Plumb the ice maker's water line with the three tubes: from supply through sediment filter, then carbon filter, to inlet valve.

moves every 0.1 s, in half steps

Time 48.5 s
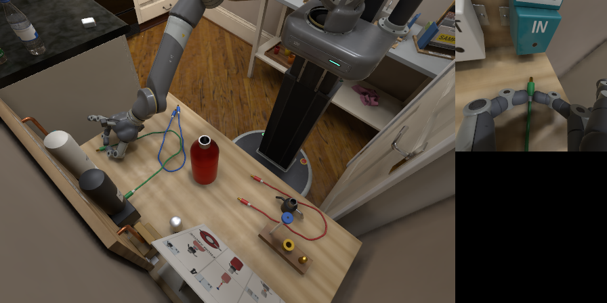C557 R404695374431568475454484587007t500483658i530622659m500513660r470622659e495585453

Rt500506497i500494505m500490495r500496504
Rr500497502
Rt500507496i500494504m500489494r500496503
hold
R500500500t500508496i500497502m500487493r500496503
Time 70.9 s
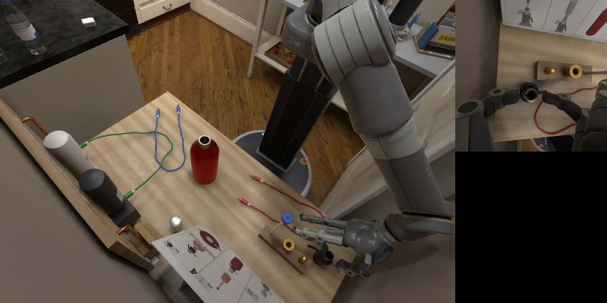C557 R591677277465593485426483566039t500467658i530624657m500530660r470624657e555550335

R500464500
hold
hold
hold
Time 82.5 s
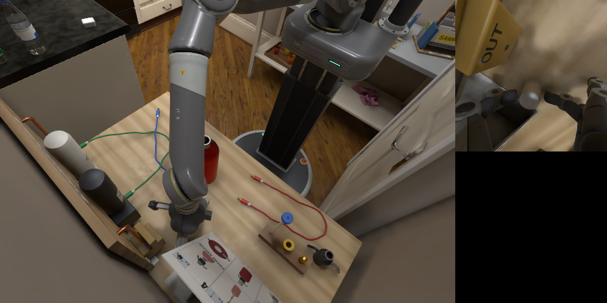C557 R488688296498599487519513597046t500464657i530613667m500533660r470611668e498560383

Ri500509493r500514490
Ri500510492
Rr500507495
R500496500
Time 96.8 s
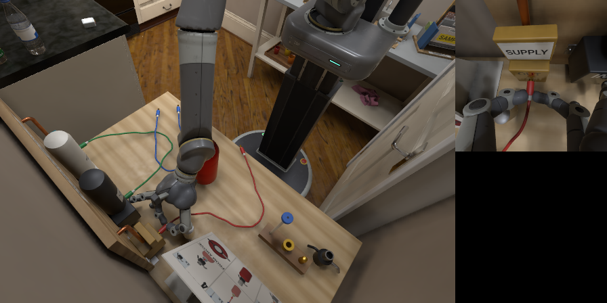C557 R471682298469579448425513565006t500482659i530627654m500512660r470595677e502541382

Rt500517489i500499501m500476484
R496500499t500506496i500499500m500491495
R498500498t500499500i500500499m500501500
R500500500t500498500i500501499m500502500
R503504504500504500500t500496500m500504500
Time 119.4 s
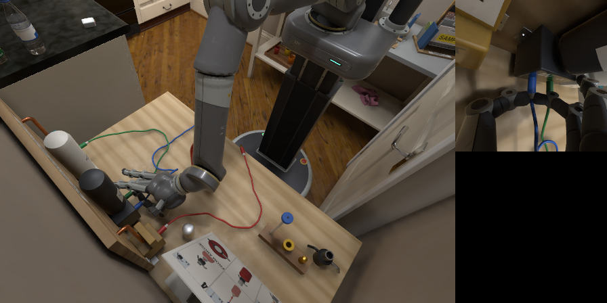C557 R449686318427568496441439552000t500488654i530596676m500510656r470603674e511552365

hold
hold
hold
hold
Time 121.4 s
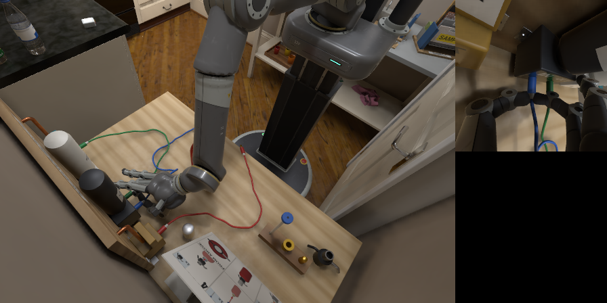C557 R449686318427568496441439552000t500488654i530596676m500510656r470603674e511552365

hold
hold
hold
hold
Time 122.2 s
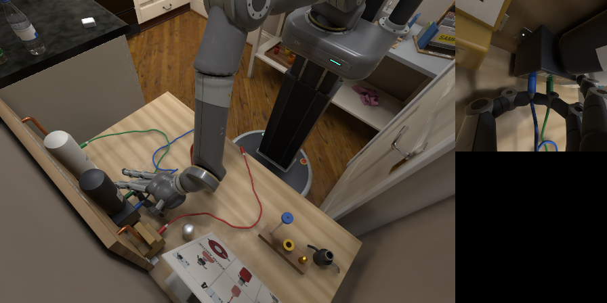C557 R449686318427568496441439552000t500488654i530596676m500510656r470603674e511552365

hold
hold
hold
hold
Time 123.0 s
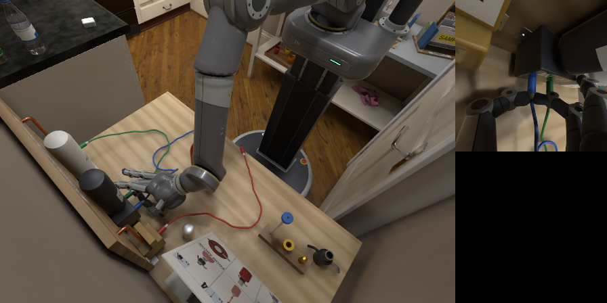C557 R449686318427568496441439552000t500488654i530596676m500510656r470603674e511552365

hold
hold
hold
hold
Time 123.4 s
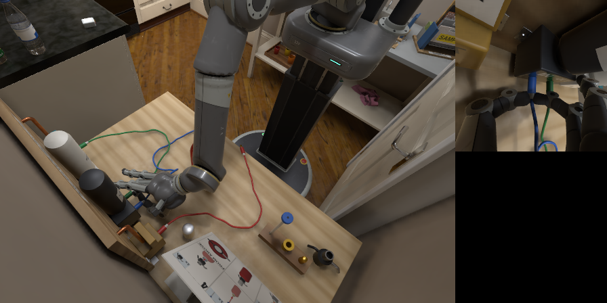C557 R449686318427568496441439552000t500488654i530596676m500510656r470603674e511552365

hold
hold
hold
hold
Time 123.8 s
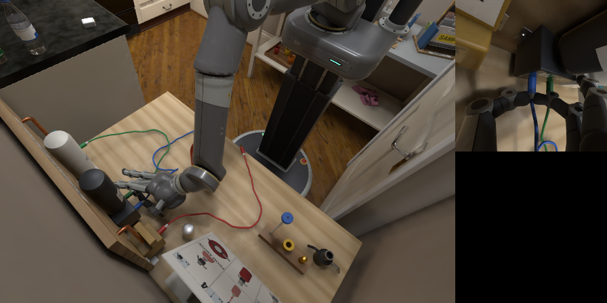C557 R449686318427568496441439552000t500488654i530596676m500510656r470603674e511552365

hold
R480490477
R485490484t500515493i500502499m500474486r500509494
R492490491t500502499i500506497m500491496
R495490497t500489503i500518490m500510502r500515490
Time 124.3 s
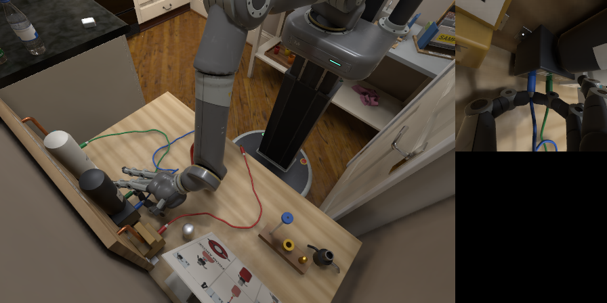C557 R449685318426567496441439552001t500485656i530599674m500510657r470607671e511551365

R502490502t500486504i500521487m500516503r500519485
R511474504t500485503i500518488m500518503
R520456513500506498500t500490501i500513490m500510502
R512438537495520497500t500496499i500508493e501438520
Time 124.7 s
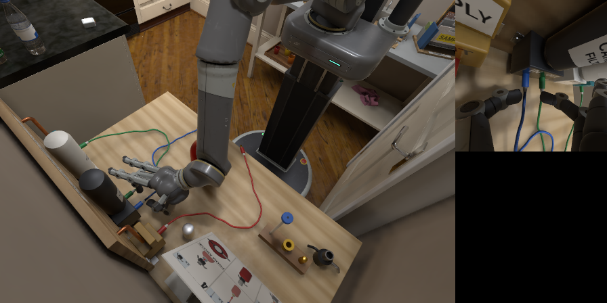C557 R452679319426568497442439553031t500472659i530620661m500526660r470623659e512544365

R499434565493534495500t500500499e495434533
R480440588491544493500m500499500
R468448603489552494500i500504496
R465456609487558496500
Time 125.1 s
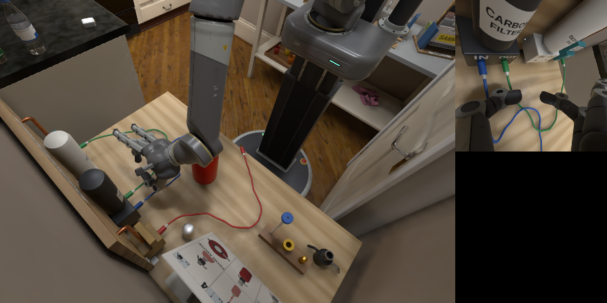C557 R448666337431571514459446574031t500472658i530621660m500526660r470624658e511531374

R466462611487562496500e485468545
R466468615486570498500e483476545
R473472616484576503500e486484539
R490480609487584504500e488494528
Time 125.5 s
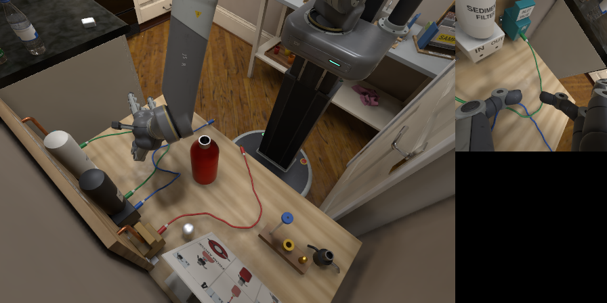C557 R442658366447575540510458590030t500472658i530622660m500525660r470624658e508524383

R506488600487588506500e489504518
R526500585489590510500e489514506
R540510572493592509500
R554518558495592509500
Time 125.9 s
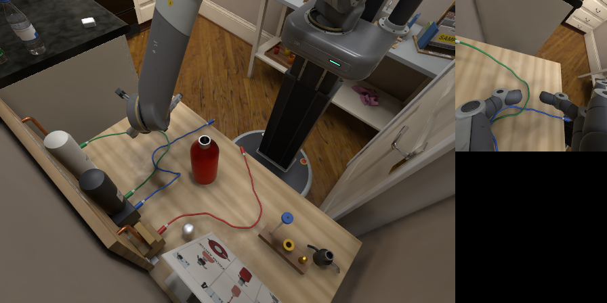C557 R449658384478577560568468566030t500472658i530622660m500525660r470624658e506526386

R565522548498592511500
R572524543502590510500e477536518
R574526543504590510500e460540555
R574530544504592510500e452544579
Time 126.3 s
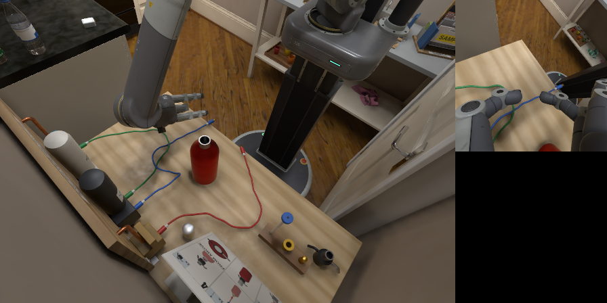C557 R466664393515576563597476507030t500472658i530622660m500525660r470624658e501533391

R574532544506592509500e455542595
R574534543507588507500e456548615
R572538541507584505500e461554632
R566548542507580505500e471560629
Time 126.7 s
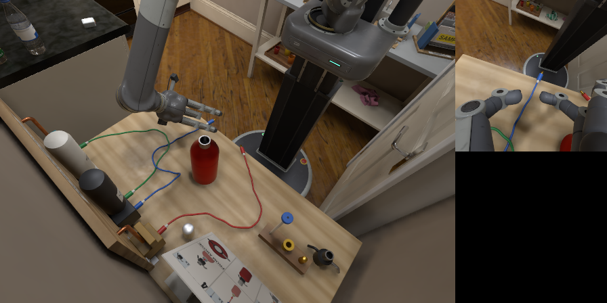C557 R481670400543576549586482452030t500472658i530622660m500525660r470624658e492542414

R563558538509576503500e482562614
R547560527506554501500e492558586
R525552514502528500500e495558558
R509534505500512500500e499534529
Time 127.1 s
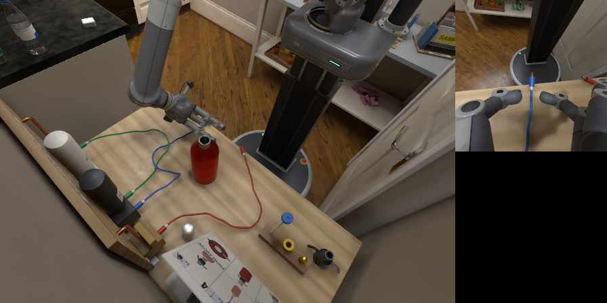C557 R491683406559574531559486420030t500472658i530622660m500525660r470624658e489555433

Re500512510
hold
hold
R523506506500504500500t500502500i500503497m500498500r500501499e503508528
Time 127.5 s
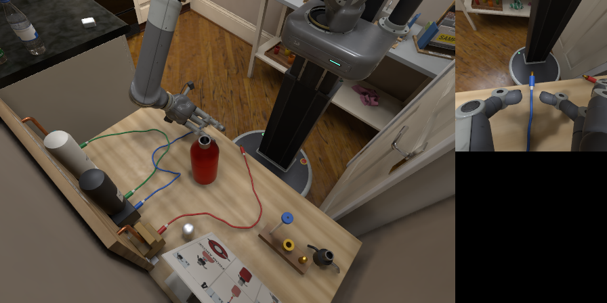C557 R492684406559575530558486420030t500472658i530622660m500525660r470624658e489556434

R545516513502506498500t500505500m500495500e505516542
R538530512502506498500e502526524
R521540505t500504500m500495500e499534504
R508542501t500503500m500495500e498532498
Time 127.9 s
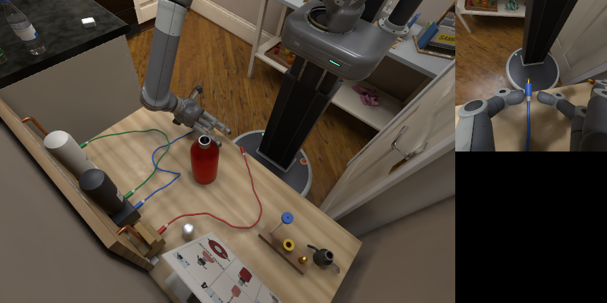C557 R498690408561574529555486418021t500476658i530621660m500521660r470623659e489562440

R502534500t500503500m500495500
R500518500t500503500m500495500
R500508500t500504500m500495500
Rt500504500m500495500
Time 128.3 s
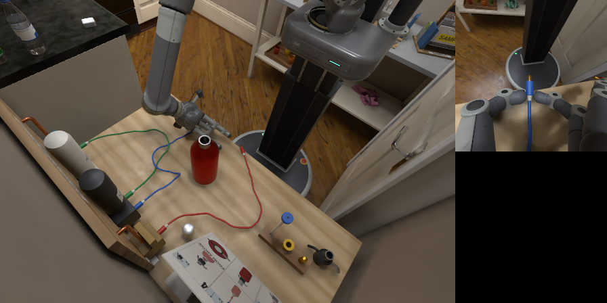C557 R499695408561574529555486418011t500480658i530621660m500514660r470623659e489566439

R500502500t500504500m500495500
Rt500504500m500495500
Rt500502498i500503497m500495497
Ri500502498r500500499
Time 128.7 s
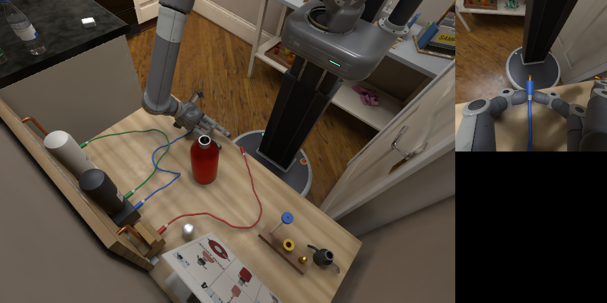C557 R499695408561574529555487418007t500481658i530620661m500512660r470623659e489566439

Ri500501499r500499501
Rt500503498i500501499m500495497r500499501
Rt500504498i500501499m500493497
Rt500505498i500501499r500499500
Ri500501499m500492496r500499501
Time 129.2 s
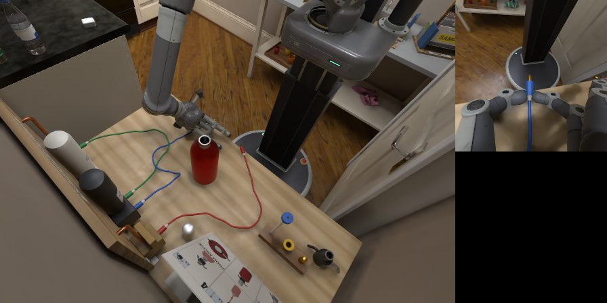C557 R499695408561574529555486418008t500481658i530618663m500512660r470621661e489566439

R500500500
Rt500507497m500490495r500495503
R500498500i500502498r500498502
Ri500501499m500488494r500497502
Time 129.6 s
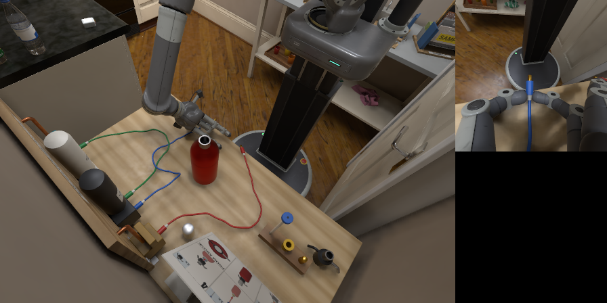C557 R499695408561574529555486418007t500481658i530616665m500512660r470618662e489566439

R500498500t500508496m500487493r500495504
R500496500t500509495i500502499r500497502
R500496502i500501499m500486492r500499501
R500498502t500510495
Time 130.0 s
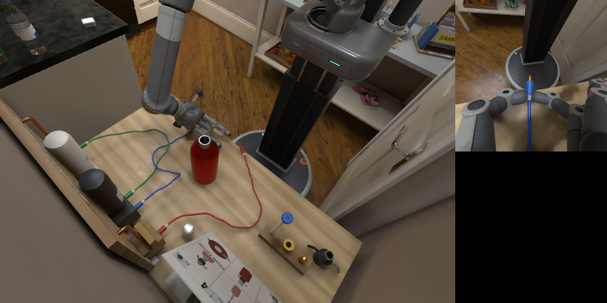C557 R499694408561574528555486418007t500481658i530614666m500511660r470613667e489565439

R500498500m500484491
R500496500t500511494i500498502m500484490
R502496500i500496503m500483490
R502496500i500494504r500497502
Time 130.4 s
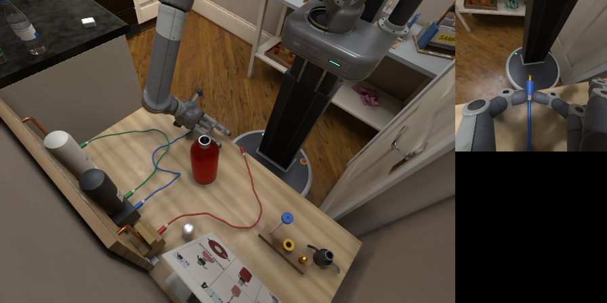C557 R499694408561574529555486418007t500481659i530613667m500511660r470615666e489564439

Rr500496503
R500496500i500495503r500495503
R500496500i500494503r500496503
R500496500i500494503r500497502
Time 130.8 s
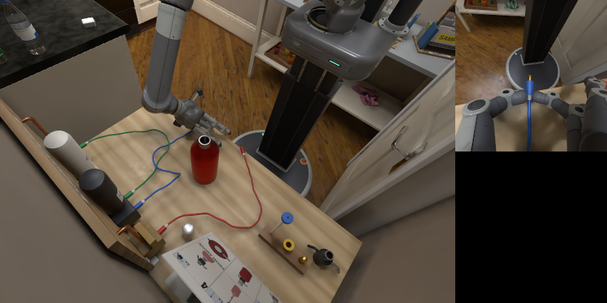C557 R499693408561574529555486418007t500481659i530606671m500511661r470609669e489564439

R498494500500498500500i500494503r500496502
R493480505498488500500i500494503r500499501
R486466511496476499500i500494503r500498501
R472464517495460497500i500495502r500496502e498482490
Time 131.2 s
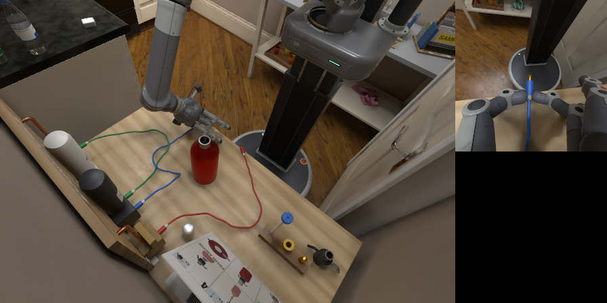C557 R497689409558574533563485424007t500481659i530598675m500511661r470607671e489560439

R463470522495444493500i500496502r500498501e499486484
R457478523494434491500t500513492i500498501m500480487r500497501e497492470
R455482524496430490500t500515491m500477485r500497502e498494474
R453482520499428492500t500517489m500475482r500496502e498494478
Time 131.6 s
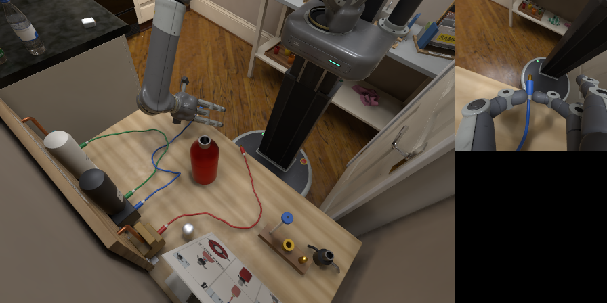C557 R487683415542573554589477461007t500481659i530595676m500511660r470602673e489558434

R452484518501428492500m500474481e499496480
R451484512502428489500t500519489i500502499m500473481r500499500e500494486
R451484508502430489500t500519488i500503498m500472480
R450484504505430491500r500499500
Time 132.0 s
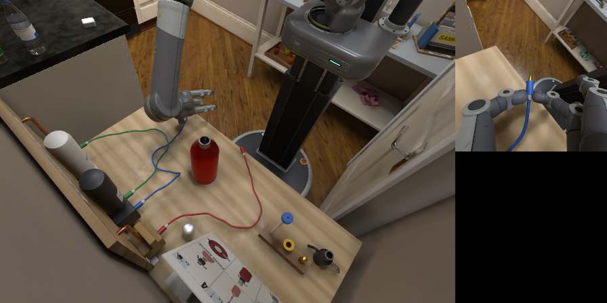C557 R476680418513571570594470513007t500482659i530596676m500512661r470600674e489556432

R449484498507428493500t500520487i500502499m500471478e501488494
R448482490507428495500m500470478e501496504
R447482486509428494500e501494506
R446482481510430496500t500521486i500499500m500469477r500499500e501492508
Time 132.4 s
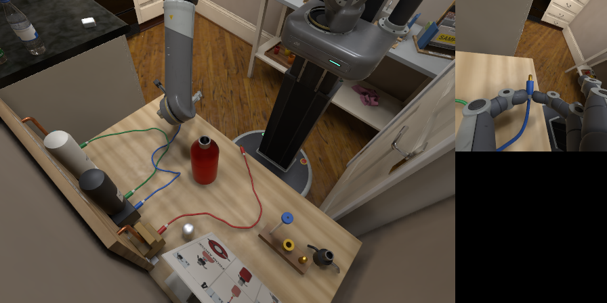C557 R465676417482567572576464554007t500482659i530598674m500512661r470598675e489554431

R447482474510430498500e503490516
R446482466510428498500t500522485i500499501m500468475r500498501e502496526
R445482460510428498500e503494530
R444484455510428498500i500498501m500467474r500498501e505492528
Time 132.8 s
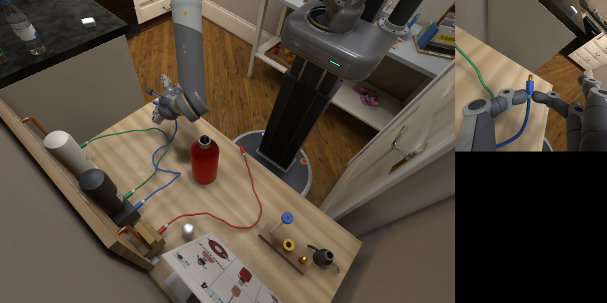C557 R450671409444563554532455584006t500482659i530598675m500512661r470597675e489553436

R445488446510428498500e505490530
R445490436510428498500e505490528
R445496426512428500500e503488518
R444504416514430500500e501492496
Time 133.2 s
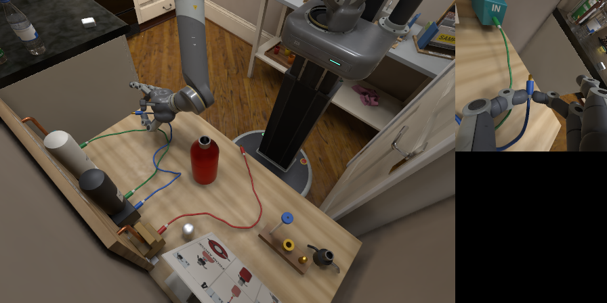C557 R437669394423560523484447583006t500482659i530595676m500512661r470595676e490551440

R442510406514434502500e498496478
R445520400517442503500e494512464
R451530399517450505500
R458538404515460506500
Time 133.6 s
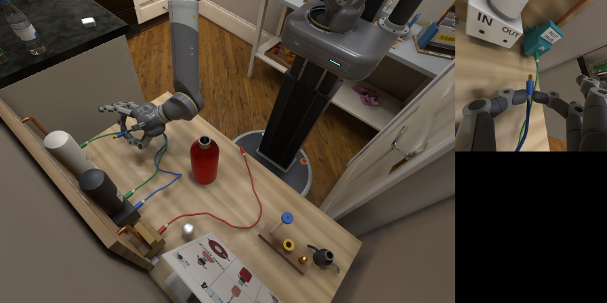C557 R425673372418557496453436561006t500482659i530595676m500512661r470595676e489553431

R463540413513472506500
R471534432509482507500
R478526455505490505500
R486514474
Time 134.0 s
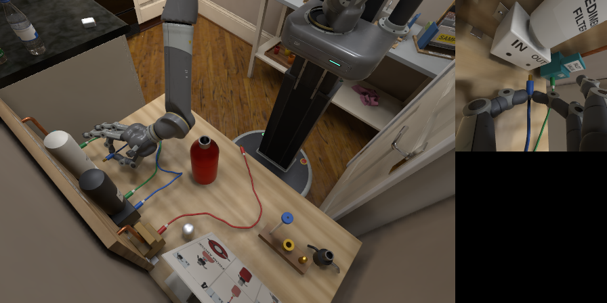C557 R418681357416553488448429547006t500482659i530595676m500512661r470595676e489561418

R490506487
R495502495t500521486i500498501m500469476r500498501
R497500496t500518488i500495502m500473481r500495502e497506507
R498498498t500515491i500492503m500477485r500492503e497504505
